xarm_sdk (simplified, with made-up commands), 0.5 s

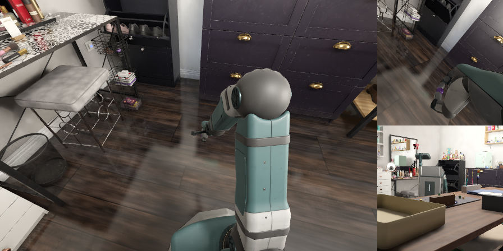R 569 7 438, 3 11 -99, 98 -18 0, 4, tips 18 32 107, 18 57 109, 7 45 63. Base. Head -8 47. Camera 19 162 1124, 68 -10 -73, -14 -99 0
arm.set_servo_cartesian([569.1, 6.7, 438.0, 179.7, -6.6, 79.7])
arm.set_gripper_position(35)
arm.move_thumb(18.3, 32.3, 106.6)
arm.move_index(18.4, 57.3, 108.5)
arm.move_middle(6.6, 45.1, 62.8)
base.move(0.0, 0.0, 0.0)
head.move(-8.0, 46.5)

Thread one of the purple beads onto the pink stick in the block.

arm.set_servo_cartesian([562.0, 1.7, 527.8, 179.8, -0.2, 88.6])
arm.set_gripper_position(0)
arm.move_thumb(16.3, 33.3, 104.6)
arm.move_index(19.7, 50.5, 104.9)
arm.move_middle(6.6, 45.1, 62.7)
